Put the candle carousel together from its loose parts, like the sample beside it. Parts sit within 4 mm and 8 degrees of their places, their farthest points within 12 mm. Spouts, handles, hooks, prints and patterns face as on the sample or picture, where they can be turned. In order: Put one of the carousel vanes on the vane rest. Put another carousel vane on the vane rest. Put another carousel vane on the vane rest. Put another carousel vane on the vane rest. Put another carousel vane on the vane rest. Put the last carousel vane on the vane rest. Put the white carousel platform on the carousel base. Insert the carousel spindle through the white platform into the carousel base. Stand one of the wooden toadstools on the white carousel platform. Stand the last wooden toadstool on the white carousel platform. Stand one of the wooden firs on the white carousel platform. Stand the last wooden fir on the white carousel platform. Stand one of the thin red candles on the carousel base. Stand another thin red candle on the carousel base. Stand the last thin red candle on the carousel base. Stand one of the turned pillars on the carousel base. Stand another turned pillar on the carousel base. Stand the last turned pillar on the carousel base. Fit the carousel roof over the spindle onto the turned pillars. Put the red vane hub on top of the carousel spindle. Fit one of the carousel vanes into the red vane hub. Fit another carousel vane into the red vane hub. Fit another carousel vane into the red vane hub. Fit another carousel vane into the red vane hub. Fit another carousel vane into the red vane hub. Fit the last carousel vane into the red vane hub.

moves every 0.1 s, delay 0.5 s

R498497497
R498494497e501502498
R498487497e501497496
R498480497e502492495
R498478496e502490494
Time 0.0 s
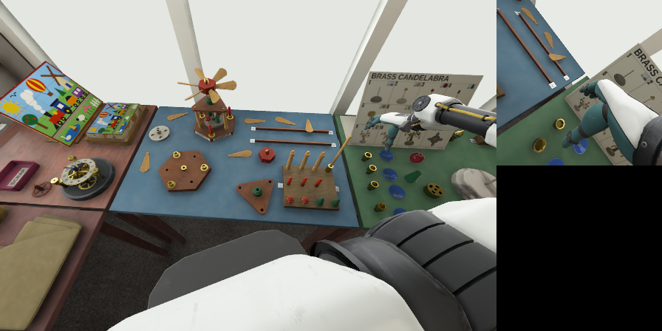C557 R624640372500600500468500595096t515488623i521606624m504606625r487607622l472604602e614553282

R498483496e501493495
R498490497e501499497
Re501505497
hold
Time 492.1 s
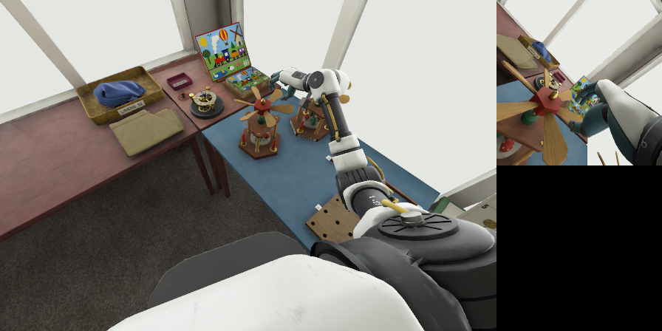C556 R528614410471586543431451553041t515519625i523574625m507575625r490541566l478540559e567607302

R507467487i500509500
R507468487
R506473490
R503480493
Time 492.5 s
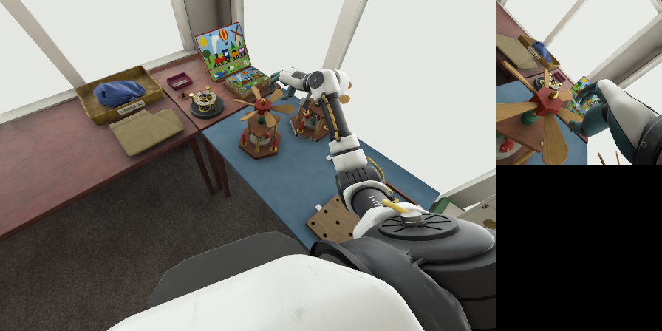C556 R528614410471586543431451553041t515519625i523575625m507575625r490541566l478540559e567607302

R501486495
R501490496
hold
hold
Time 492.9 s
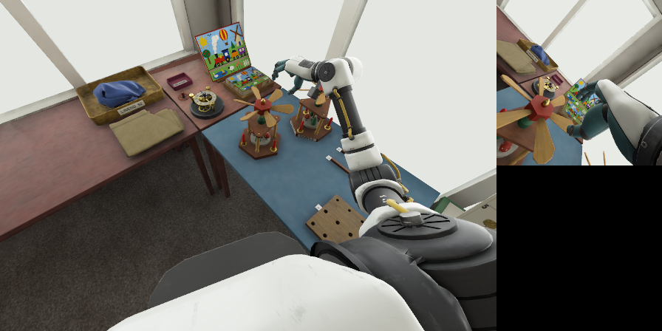C556 R531600405472586543431451553060t515509625i524585625m507584625r490541566l478540559e575603301

hold
hold
hold
hold
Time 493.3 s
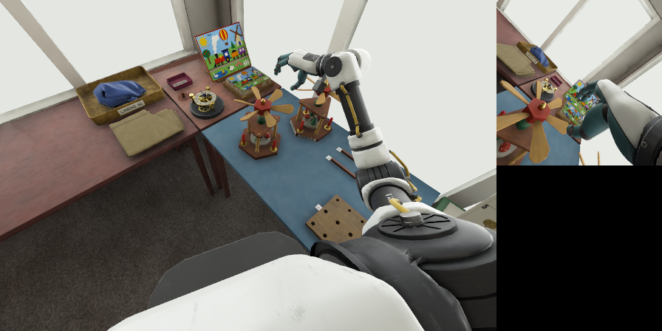C556 R532597404471586543431451553060t515509625i524585625m507585625r490541566l478540559e577602301

hold
hold
hold
hold
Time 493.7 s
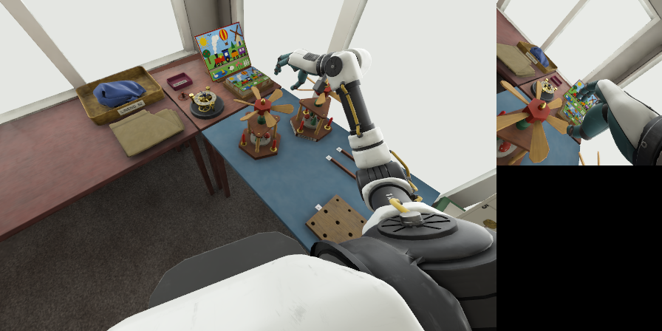C556 R532597404471586543431451553060t515509625i524585625m507585625r490541566l478540559e577602301

hold
hold
hold
hold
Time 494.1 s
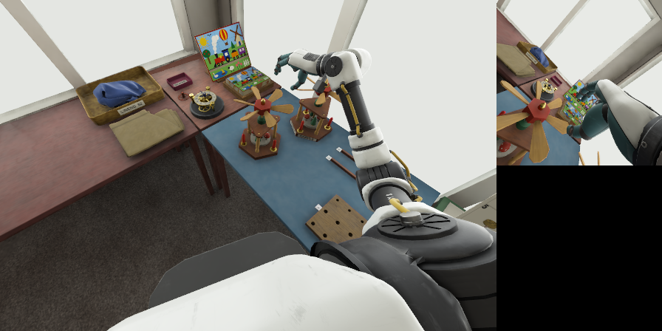C556 R532597404471586543431451553060t515509625i524585625m507585625r490541566l478540559e577602301

done
